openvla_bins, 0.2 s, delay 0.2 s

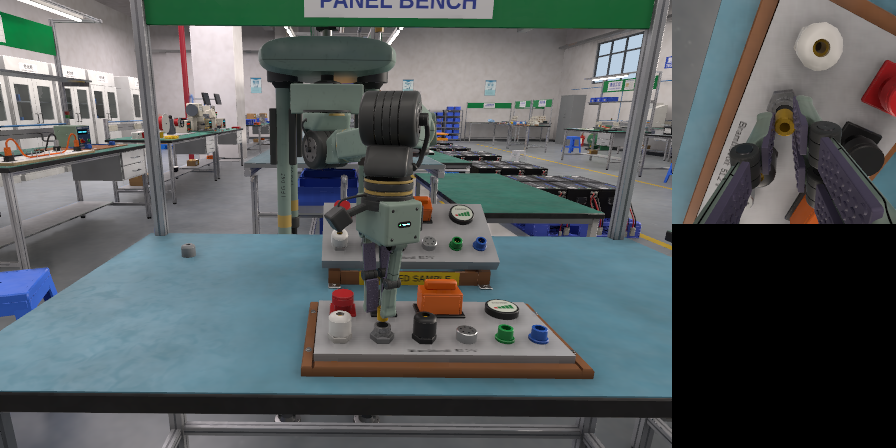R 66 107 583, -1 97 26, -40 -24 88, 13. Base. Camera 336, 1 -97 -26

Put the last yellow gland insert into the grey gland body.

128 133 130 128 128 128 0 128 128 128
